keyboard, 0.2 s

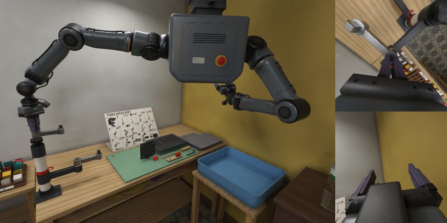R 392 108 1220, -10 -39 92, 99 -6 9, 94. L -678 331 826, 1 100 0, -30 0 -96, 11. Base. Camera 1394, 1 26 97, 100 -2 0

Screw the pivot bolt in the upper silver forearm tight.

L> e17 x11
